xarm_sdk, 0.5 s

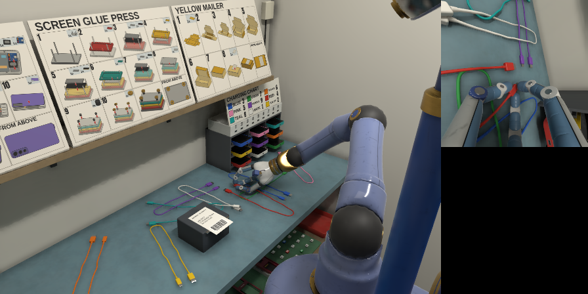R 585 -259 17, 72 41 -56, 67 -61 41, 12, tips 0 -13 146, 12 7 146, -12 9 146. Base. Camera -129 665 759, 59 -67 -45, -75 -66 0
arm.set_servo_cartesian([585.4, -259.0, 17.3, 143.5, -45.7, 75.4])
arm.set_gripper_position(74)
arm.move_thumb(0.0, -13.2, 145.9)
arm.move_index(12.1, 7.4, 146.1)
arm.move_middle(-12.4, 8.7, 146.1)
base.move(0.0, 0.0, 0.0)

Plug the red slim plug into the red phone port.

arm.set_servo_cartesian([584.9, -259.6, 16.3, 137.1, -50.0, 80.2])
arm.set_gripper_position(61)
arm.move_thumb(0.0, -12.5, 145.9)
arm.move_index(11.8, 7.1, 145.7)
arm.move_middle(-11.7, 6.5, 145.7)
base.move(0.0, 0.1, 0.0)
